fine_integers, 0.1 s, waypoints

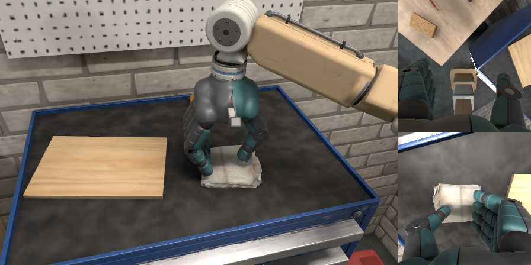R 440 -485 1006, 0 -1 -100, 84 54 -1, 54, tips 0 -49 180, 43 31 183, 14 31 183, -14 31 183, -43 31 183. L 652 -24 1134, 0 0 -100, 0 -100 0, 156, tips 0 97 180, 43 -93 183, 14 -93 183, -14 -93 183, -43 -93 183. Camera 230 3 1456, 38 -70 -61, -87 -50 4
43956,-48482,100581,15059,27537,-160,5371,0,-4894,18032,4273,3057,18330,1424,3058,18330,-1425,3057,18329,-4273,3057,18329,65238,-2359,113430,-31390,-60,34,15640,0,9662,18022,4273,-9337,18344,1424,-9337,18344,-1425,-9337,18344,-4273,-9337,18344

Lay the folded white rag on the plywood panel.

45003,-47299,100581,15139,27464,-93,3850,0,-3694,18032,4273,2705,18329,1424,2606,18330,-1424,2704,18329,-4273,2704,18329,65330,-2383,113359,-31406,-46,21,15640,0,9663,18022,4273,-9337,18343,1425,-9337,18343,-1424,-9337,18343,-4273,-9337,18343
